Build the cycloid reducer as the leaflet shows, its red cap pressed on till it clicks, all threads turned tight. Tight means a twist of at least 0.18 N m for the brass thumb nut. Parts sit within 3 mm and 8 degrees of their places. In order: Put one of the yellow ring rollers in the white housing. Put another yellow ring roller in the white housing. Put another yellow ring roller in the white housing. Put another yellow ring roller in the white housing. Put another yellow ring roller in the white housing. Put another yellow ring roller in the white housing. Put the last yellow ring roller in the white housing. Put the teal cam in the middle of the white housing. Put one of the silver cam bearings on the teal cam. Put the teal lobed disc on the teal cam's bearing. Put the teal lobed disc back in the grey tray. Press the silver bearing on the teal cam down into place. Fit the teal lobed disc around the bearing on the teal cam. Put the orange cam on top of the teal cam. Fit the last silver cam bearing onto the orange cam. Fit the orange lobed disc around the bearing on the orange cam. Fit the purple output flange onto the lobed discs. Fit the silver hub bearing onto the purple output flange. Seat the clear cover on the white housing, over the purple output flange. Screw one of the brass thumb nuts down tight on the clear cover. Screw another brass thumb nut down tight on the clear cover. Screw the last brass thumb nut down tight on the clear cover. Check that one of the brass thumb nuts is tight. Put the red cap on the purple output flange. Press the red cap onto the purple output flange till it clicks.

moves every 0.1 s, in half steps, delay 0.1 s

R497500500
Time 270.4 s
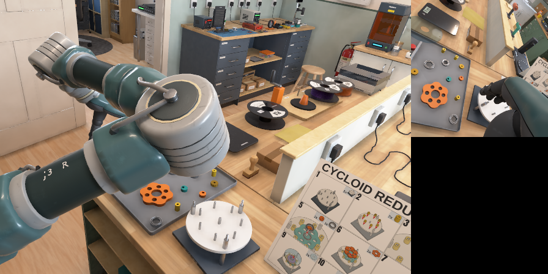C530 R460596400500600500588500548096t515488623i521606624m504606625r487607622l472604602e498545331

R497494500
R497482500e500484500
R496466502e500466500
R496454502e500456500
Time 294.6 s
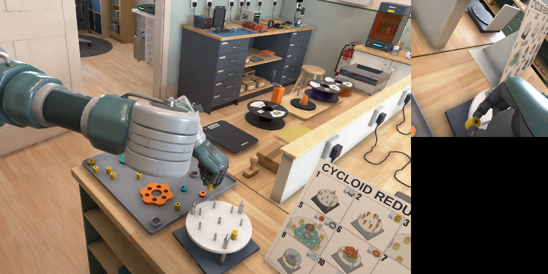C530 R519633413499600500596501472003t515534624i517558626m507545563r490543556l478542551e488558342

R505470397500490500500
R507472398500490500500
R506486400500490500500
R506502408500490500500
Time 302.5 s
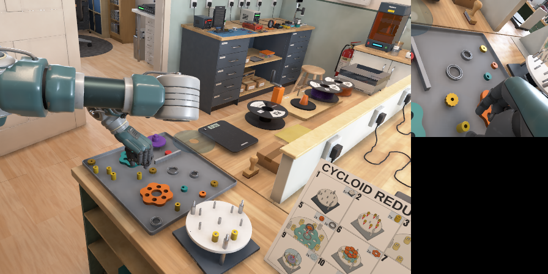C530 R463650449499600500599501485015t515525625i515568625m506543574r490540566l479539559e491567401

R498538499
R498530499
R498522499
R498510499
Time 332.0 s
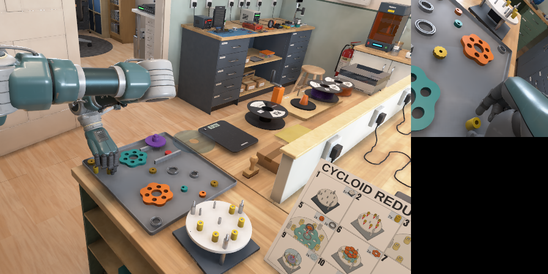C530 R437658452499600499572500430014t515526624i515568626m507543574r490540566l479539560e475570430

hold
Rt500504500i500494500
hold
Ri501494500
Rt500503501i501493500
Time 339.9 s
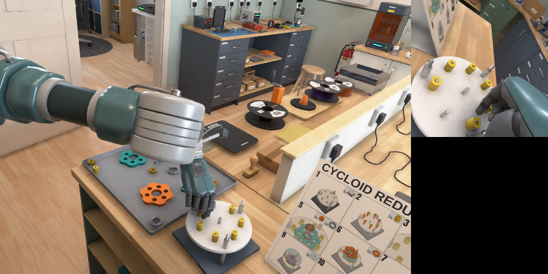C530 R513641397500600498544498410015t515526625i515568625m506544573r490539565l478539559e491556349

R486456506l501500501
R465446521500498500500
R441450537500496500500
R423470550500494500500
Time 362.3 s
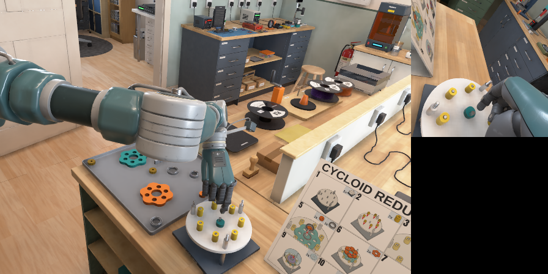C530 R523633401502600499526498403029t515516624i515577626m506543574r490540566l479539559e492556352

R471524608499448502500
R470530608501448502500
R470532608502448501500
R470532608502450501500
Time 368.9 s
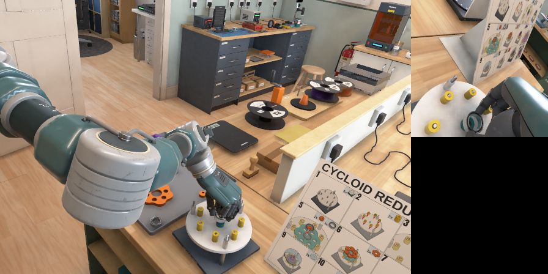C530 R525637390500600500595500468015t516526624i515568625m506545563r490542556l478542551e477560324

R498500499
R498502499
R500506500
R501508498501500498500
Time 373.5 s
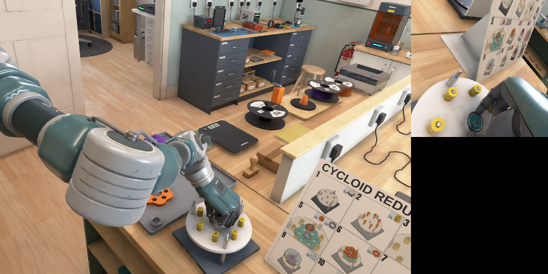C530 R526643390502600501595498468015t515526624i515567625m506545563r490543556l478542551e478560325

Rt503523493
Ri503478493
hold
R498498499
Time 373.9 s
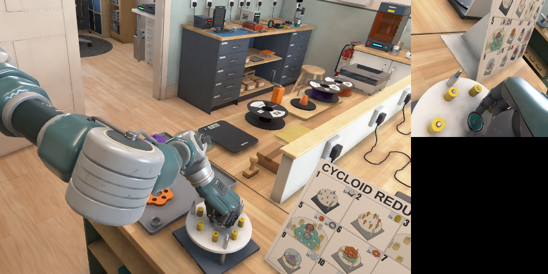C530 R526643390502600501595498468015t515527624i515567625m506545563r490543556l478542551e478560325

hold
hold
hold
Rt502517495i502484495
R496496501t501506499i501494499
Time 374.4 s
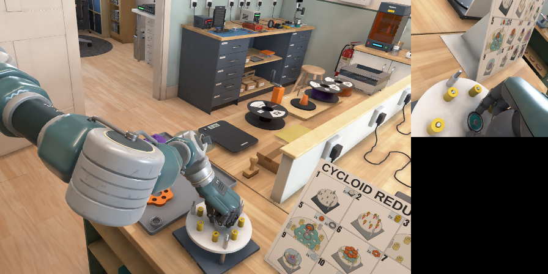C530 R526643390502600501595498468015t515526624i516567625m506545563r490543556l478542551e478560325

Rt500499500i500501500
R498492501t500499500i500501500
R495472503t500498500i500502500
R489454509501502498500t500498500i500502500
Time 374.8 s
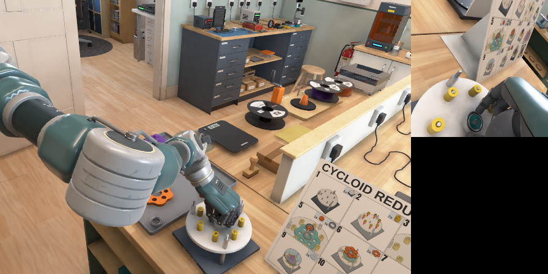C530 R526642390502600501595498468018t516524624i515569625m506545563r490543556l478542551e478560325

R469452535500506500500t500494500i500505500m500499502r500499501l500499501
R447466566500510500500t500489500i500511500m500499505r500500503
R433488587498512499500t500485500i500515500m500498507r500499504l501498505
R428508591498512501500t500483500i500518500m500499507r500497504l501499504
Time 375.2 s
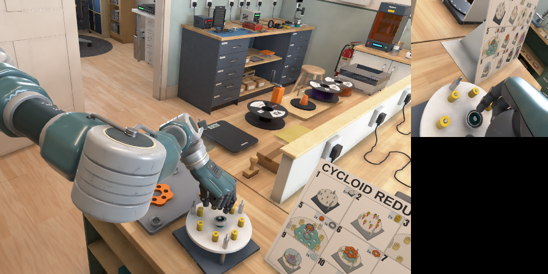C530 R520634397503600501593498464026t515519624i515575625m506544565r490542557l478541551e480559328

R424518590499514502500t500482500i500518500m500500506r500498506l501498504e551494611
R424516588499514502500t500482499i500517499l501498503
R424514588499514502500t500485498i500513498l501499503
R424516590499514502500m500500501r500500502
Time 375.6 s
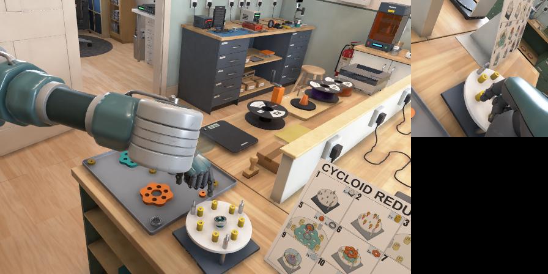C530 R506636416502600500589498455059t515497624i515599625m506543573r490540564l479538557e492558351

R426518591500514500500r500500502
R426518591500512500500l500501501
R424518588499512502500e498516622
R424516588501514502500e485504631
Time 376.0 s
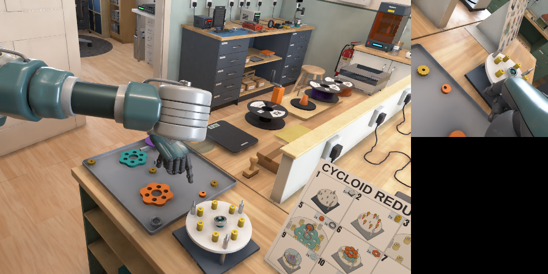C530 R490640434502600500585498447071t515488623i515605624m506543574r490540566l479539559e495562377

R426516591501514502500e477488629
R426516591499514502500e465496627
R426516591500512500500e458506617
R426516589500512500500e448504612
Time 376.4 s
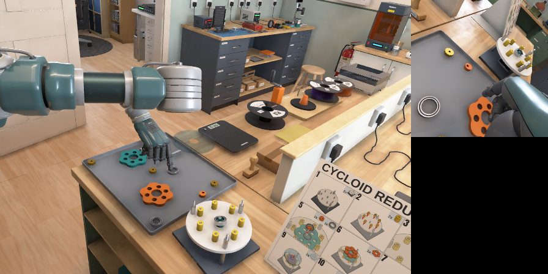C530 R475644453500600499579500439072t515488623i515605624m506543574r490540566l479539559e491562405

R427520587502512501500e442508604
R430522584501512502500
R445532565501510502500
R465538542502506501500
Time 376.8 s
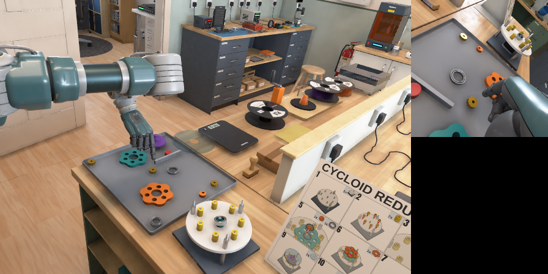C530 R460648471499600499573500432072t515488623i515605624m506543574r490540566l479539559e479565426

R482528518
hold
R498500499500500500500
hold
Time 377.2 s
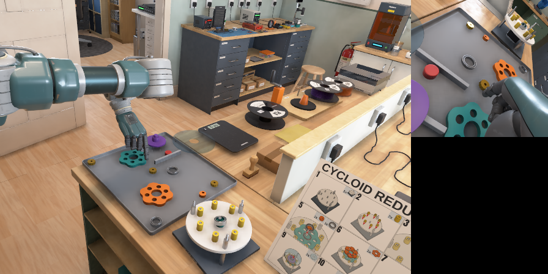C530 R455654477499600500571501430072t515488623i515605624m506543574r490540566l479539559e474570432

R498498499
hold
hold
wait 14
R496516499
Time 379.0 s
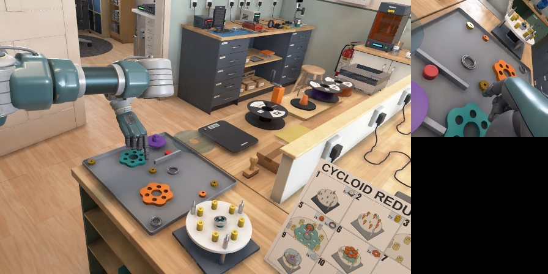C530 R455654476499600500571501430072t515488623i515605624m506543574r490540566l479539559e474569432

R496532499
R496536499
R496526501
R496514499
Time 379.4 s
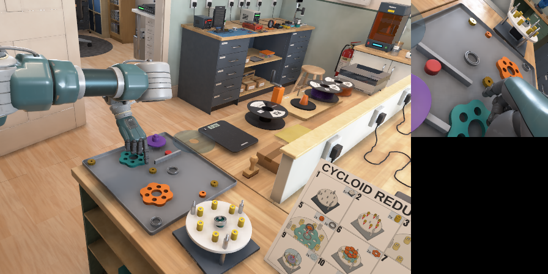C530 R455659476499600499571500430072t515488623i515605624m506543574r490540566l479539559e473573432

R498504499
hold
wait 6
Rt500510502i500491502
Rt500511502i500490502
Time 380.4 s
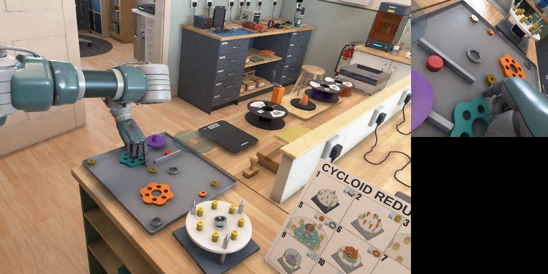C530 R455661476499600500571501430072t515488623i515605624m506543574r490540566l479539559e473574432

Ri500491501
Rt500503501i500497501
Rt500515502i500485502m500500498r500500498l500500499
Rt501529501i501472502m500500497r500500497l500500497
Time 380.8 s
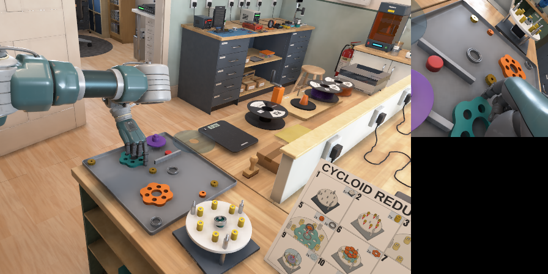C530 R455661476499600500571501430062t515494624i515599625m506543574r490540566l479539559e473574432

R499492498t501536500i502465500m500500497l501500497
R505472491m500500497r500500497
R514452479i502465500m500500497r500500497l501501498
R534444456m500500497l500500498
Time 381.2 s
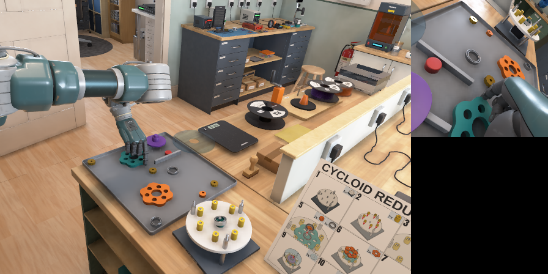C530 R456658476499600500571500430059t515497625i516597626m506543571r490540563l479539556e474572432

R551450432500498500500m500500497r500500497l500500498
R565458419m500500497l500500498
R568464416498498499500m500500497r500501497l500501498
R570466418498498499500
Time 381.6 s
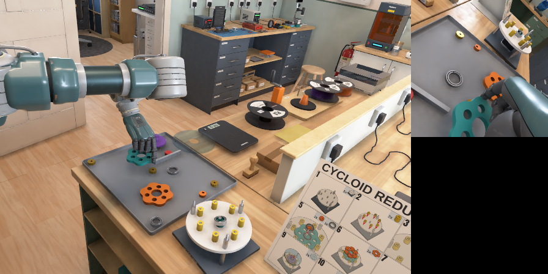C530 R466648464499600500572501430059t515497625i516597626m506544567r490540560l479540554e484563419

R568466418t502535499m500501498r500501498l500501498
R568466418
R568466418500498500500
R568466418m500501499r500501499l500501499
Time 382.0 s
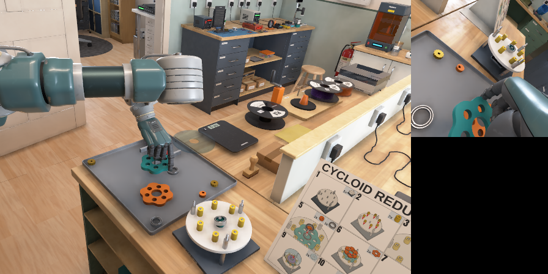C530 R481641447499600500573501431059t515497625i516597626m506544564r490541557l478541551e493556398

R568466418498498499500
R568466418499498498500
R568466418i501465500r499501499
R568466416500498500500e487484388
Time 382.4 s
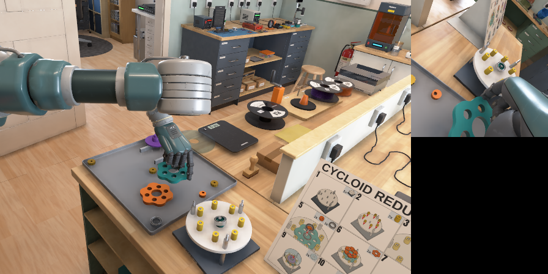C530 R496635430499600500574501433059t515497625i516597626m506545563r490542556l478542551e495551375

R568468418e481488394
R568468418498498499500
R568468418499498498500
R570468418e466524403
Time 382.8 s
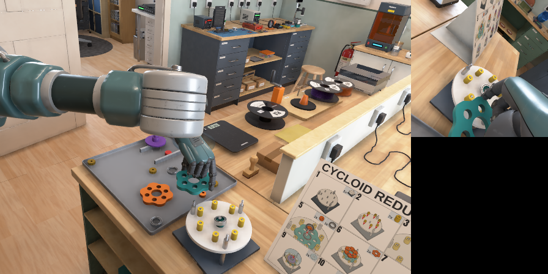C530 R511628412499600500575501434059t516497625i515597626m506545563r490543556l478542550e492549353

R567478422
R558508429498498499500
R545538445
R526556468e494524484
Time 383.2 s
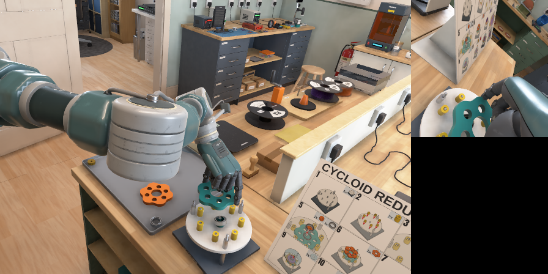C530 R525625396499600500575500434059t516497625i515597626m506545563r490543556l478542550e485553336

R508552488
R499530498501500498500
hold
R496498499
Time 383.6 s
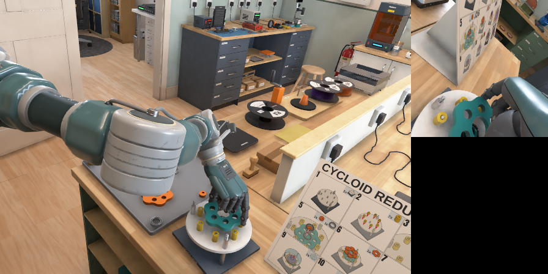C530 R529635392500600499576500435059t516497625i515597626m506545563r490543556l478542550e485557335

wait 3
R498498501
hold
hold
R496502501498498501500
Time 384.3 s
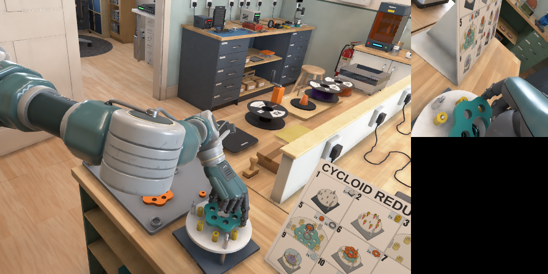C530 R529635392500600500576500435059t516497625i515597626m506545563r490543556l478542550e484557334

R495506503495494503500
R493508502495492503500
R493508502495494503500
R494510500498496501500
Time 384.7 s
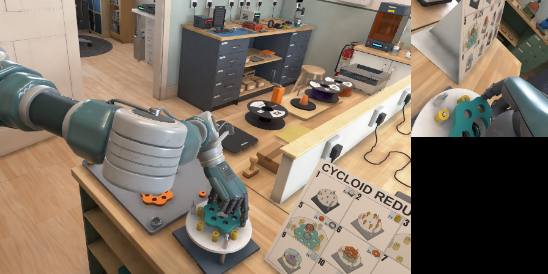C530 R529636392498600497578499437059t516497625i515597626m506545563r490543556l478542550e485557335

R496510499
R498510499
R498508499
R496506501
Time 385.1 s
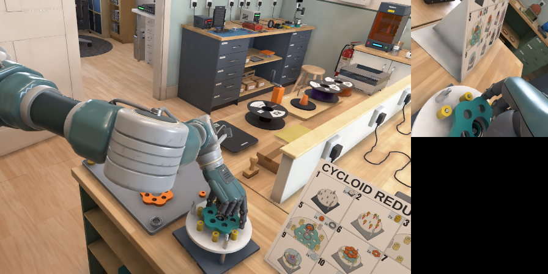C530 R528638392498600496579499439059t516497625i515597626m506545563r490543556l478542550e485557336

hold
R496502499
hold
hold
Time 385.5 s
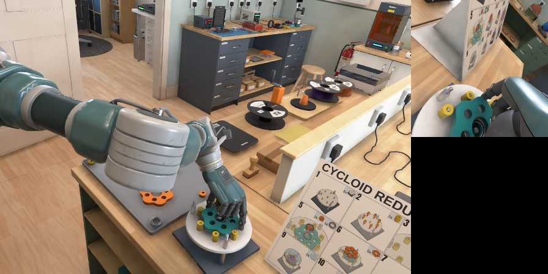C530 R528639392498600496579499439059t516497625i515597626m506545563r490543556l478542550e486557337

R498504499
R498512499
R496516499
R497520497e503512503
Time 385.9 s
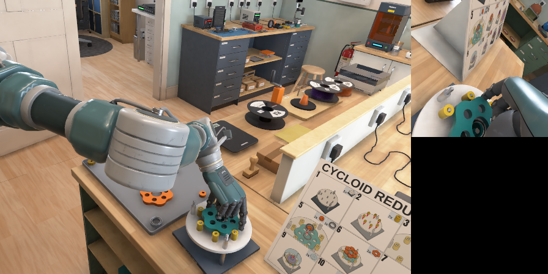C530 R528640392498600496579499439059t516497625i515597626m506545563r490543556l478542550e486557337

R497522497t500534500r500501500e503512503
R497520495e503508503
Re503504503
R495516494
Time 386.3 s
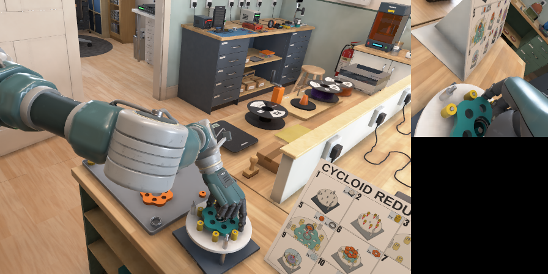C530 R528641392498600497579499439060t516496624i514597625m506545563r490543556l478542550e486559337

hold
hold
R495508496t500518502i501483502
R495500496t500500501i500499500
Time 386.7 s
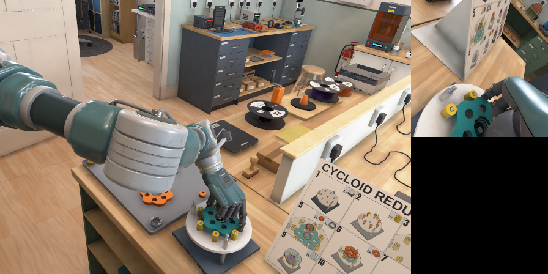C530 R528641392498600497579500439060t516496624i514597626m506545563r490543556l478542550e486559337

R495496496t500499500i500501500
R494496498t500499500i500502500
R496496499i500502500
Rt500499500i500502500
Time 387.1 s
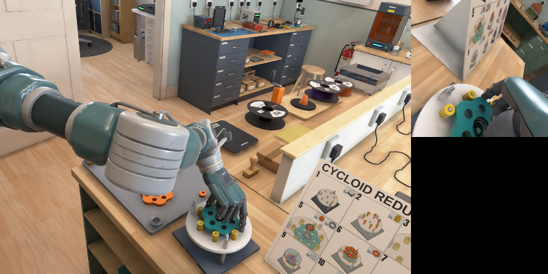C530 R528641392498600496579500439065t516492624i515599625m506545563r490543556l478542550e486559337

Rt499495499i500505499m500499504r500498503l500499503
Rt499495498m500500506r500499503
Ri500503499m500500506r500498506l501498506
Rt499500500m500500506l501499503
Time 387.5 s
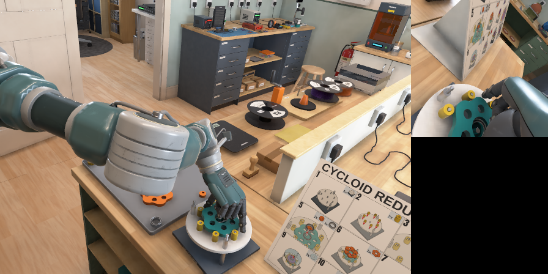C530 R528641392498600496579499439071t516488623i515603625m506545567r490542558l478541553e486559336

R496496501502502499500m500499505
R496490501506502495500m500499504r500500502l501499503
R496490499507502496500r500500502
R496498499r500500502
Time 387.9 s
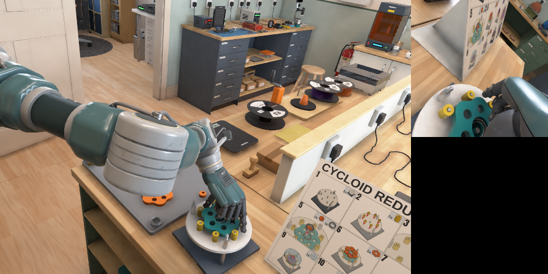C530 R528640392499600498578500438071t515488623i515605624m506544573r490541563l479540556e485559336

Rr500500502l500500502
R498502501
hold
Rr500499501
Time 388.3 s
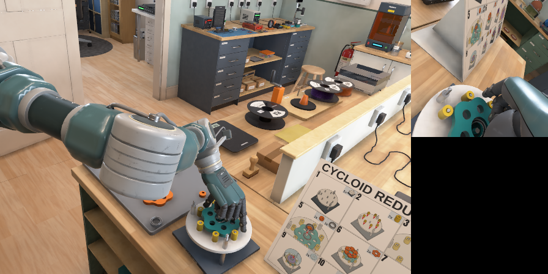C530 R528640392500600500578500438072t515488623i515605624m506544574r490541565l479539560e485559335

hold
Rt500505501i500495501
hold
Ri500495501
Rt500507500i500503499
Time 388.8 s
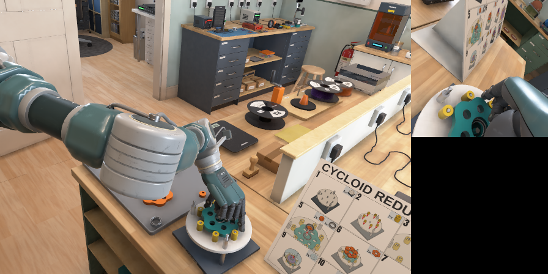C530 R528640392500600500578500438065t515492624i515599626m506544574r490540566l479539560e485559335

Rt500506501i501500500r500500499
Rt500514503i500492502m500500498r500500497l500501498
Rt501520503i501482503m500500497l501500497
Rt501522503i500481503m500500497r500500497l501500497
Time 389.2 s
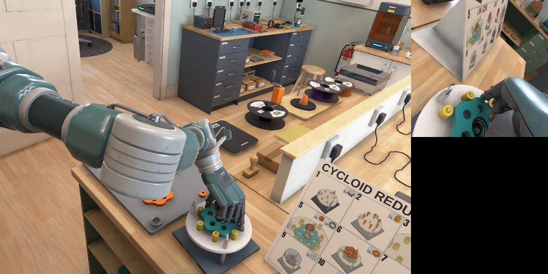C530 R528640392500600500578500438062t514494624i515598626m506544574r490540565l479539559e485559335

Rt501521502i500481502m500500497r500500497l501501497
Rm500500497r500500497l501500497
Rm500500497r500500497l500500498
Rm500500497r500500497l500500498
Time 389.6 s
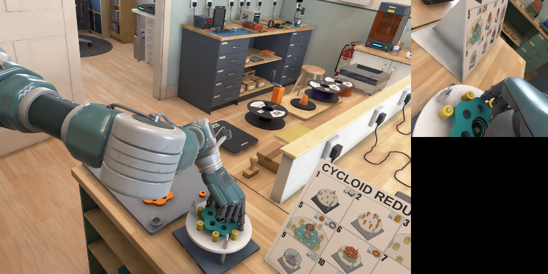C530 R528640392500600500578500438060t515496625i515597626m506544569r490540561l479540555e485559335

hold
Rm500500497r500501498l500501498
hold
R498506499m500500497r500501498l500501498
R499516498
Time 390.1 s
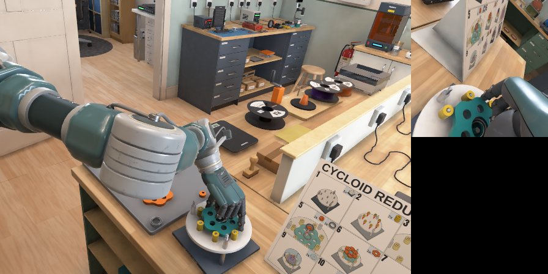C530 R528640392500600500578500438060t515496625i515598626m506544565r490540558l478540552e485559335

R497520497
R497520497m500501499r500502499l500501499
R497520497
hold
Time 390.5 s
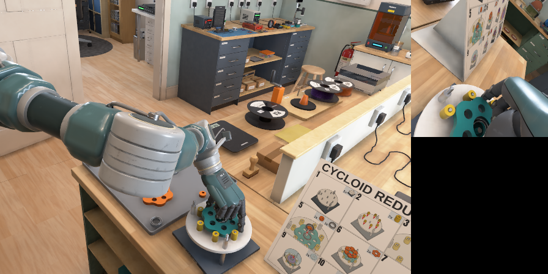C530 R528641392500600500578500438061t515495625i514598626m506545563r490542556l478541551e485559335

hold
hold
R497510495t501529502i502474503r499501500
R497504495t501531501i502472502
R497502495
